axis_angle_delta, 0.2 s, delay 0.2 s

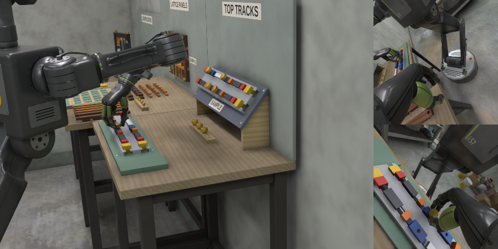R 341 -88 65, 0 1 -100, -96 27 0, 19, tips 16 29 125, 24 62 126, 6 63 126, -9 40 66, -22 39 59. L 404 322 65, 0 0 -100, 66 75 0, 30, tips 15 -24 124, 24 -69 125, 6 -70 125, -10 -40 66, -21 -39 60. Base. Camera -781 -1276 516, 75 59 -28, 60 -80 -6

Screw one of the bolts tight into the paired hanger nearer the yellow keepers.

right position: -0.1 0.0 0.0; rotation: -0.03 0.00 -1.00 13.3; gripper: 0.1; thumb: 0.0 2.5 -0.9; index: -0.2 -1.2 -0.4; middle: -0.1 -1.3 -0.5; ring: 0.0 0.0 -0.5; little: 0.2 0.1 -0.4
left position: 0.0 -0.1 0.0; thumb: 0.0 0.0 0.0; index: 0.0 0.0 0.0; middle: 0.0 0.0 0.0; ring: 0.0 0.0 0.0; little: 0.0 0.0 0.0
base: 0.0 0.0 0.0
